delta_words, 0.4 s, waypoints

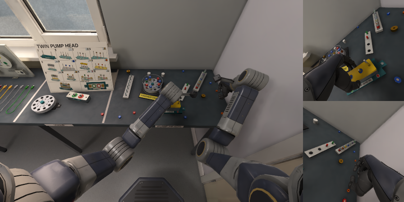R 362 511 438, -1 100 -2, 24 2 97, 4, tips 18 33 106, 18 61 108, 7 43 74, -10 40 66, -21 39 60. L 95 576 435, 0 100 -2, -2 -2 -100, 41, tips 15 -18 124, 24 -74 126, 6 -74 125, -10 -43 56, -22 -42 51. Base. Head 0 52. Camera 636, 0 79 61, 100 0 0

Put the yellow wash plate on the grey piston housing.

R right 0 open 1t500500500i499500499m500500500r500500500l500500500 L right 0 tipaway 0 open 12t500506500i500491500m500493500r500502504l501501501 B500500500
